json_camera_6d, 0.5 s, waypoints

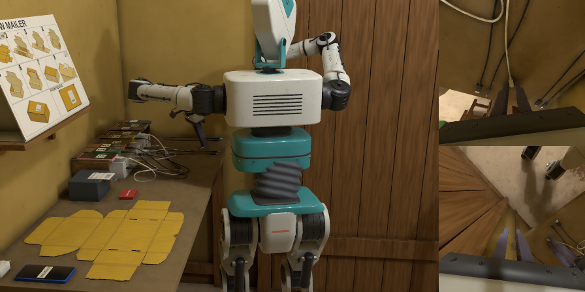R 157 -142 2232, -8 89 45, -85 18 -50, 20. L -69 -9 2253, 32 85 42, -44 -26 86, 19. Base. Camera 703, -2 -95 -31
{"right": {"position": [0.157, -0.142, 2.232], "rotation": [0.522, 0.426, -0.739, -0.849, 0.177, -0.498], "gripper": 0.020}, "left": {"position": [-0.069, -0.009, 2.253], "rotation": [-0.838, 0.464, -0.286, -0.438, -0.261, 0.860], "gripper": 0.019}, "base": [0.000, 0.000, 0.000]}

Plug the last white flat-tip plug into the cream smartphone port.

{"right": {"position": [0.157, -0.143, 2.232], "rotation": [0.522, 0.427, -0.739, -0.849, 0.177, -0.498], "gripper": 0.020}, "left": {"position": [-0.076, 0.000, 2.252], "rotation": [-0.838, 0.465, -0.286, -0.439, -0.263, 0.859], "gripper": 0.022}, "base": [0.000, 0.000, 0.000]}
